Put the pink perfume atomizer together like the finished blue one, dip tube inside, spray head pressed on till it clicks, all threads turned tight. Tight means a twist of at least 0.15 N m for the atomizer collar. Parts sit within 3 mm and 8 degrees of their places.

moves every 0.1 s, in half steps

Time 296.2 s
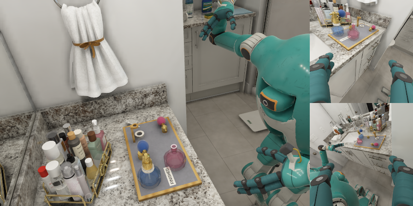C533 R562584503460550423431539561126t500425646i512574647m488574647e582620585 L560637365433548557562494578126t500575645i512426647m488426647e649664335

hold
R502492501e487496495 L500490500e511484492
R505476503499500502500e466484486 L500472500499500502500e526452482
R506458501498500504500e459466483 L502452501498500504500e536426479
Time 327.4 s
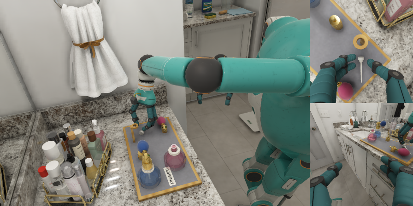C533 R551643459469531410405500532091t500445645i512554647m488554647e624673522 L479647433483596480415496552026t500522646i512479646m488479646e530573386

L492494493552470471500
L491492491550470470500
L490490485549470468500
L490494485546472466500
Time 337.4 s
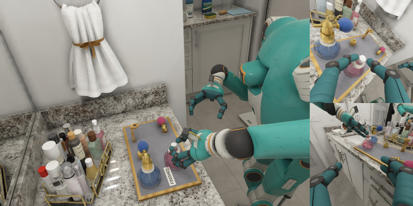C533 R538642436458525413410500543091t500445645i512554647m488554647e619672505 L512633387441556559543460581033t500522648i512485648m488459647e602563320

R472498455496512503500e484496491 L493474510488506496500t500514498i500482499m500489500
R478498465496508503500e483496498 L490474515487506495500t500509498i500486499m500494500e489484508
R478498465496508503500e483496498 L488474514487506495500m500501500
R478498465496508503500e482496495 L486474513486506497500t500500499i500498500m500504500
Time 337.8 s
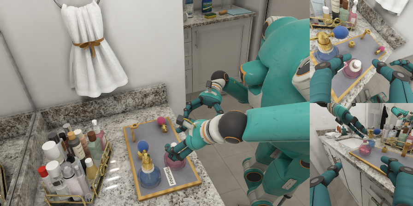C533 R532642427451522416413500550091t500445645i512554647m488554647e615671503 L510628390446563556545466582058t500534646i512468647m488451647e600559322

R472498455496508503500e472494494 L476476528477510492500t500499500m500506500
R463500442495508502500e459490492 L456478547466516486500t500499500m500507500
R457502433495510502500e452484488 L437478553460516485500m500507500e373588508
R455508432497508501500e452482483 L428490557456520481500m500507500e341580541
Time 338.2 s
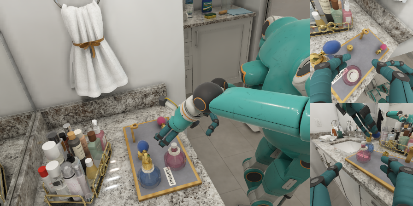C533 R524642415446519418417500555091t500445645i512554647m488554647e607669501 L502623398457579545552481583054t500533646i512468647m488458647e582571322

R457514436497506501500e450480484 L426506560451526478500m500507500e327556579
R468516453e463484489 L429530548451532473500m500507500e346540601
R479510471 L434548526450534471500m500506500
R490504485 L446566496455534469500
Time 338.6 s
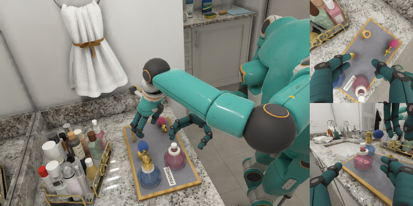C533 R517644404443518420418500558091t500445645i512554647m488554647e598666498 L486629407482596520569498573050t500533646i512468647m488466647e549581342

L459580475462532470500
L475572475473522479500
L490552485484514487500
L498528492
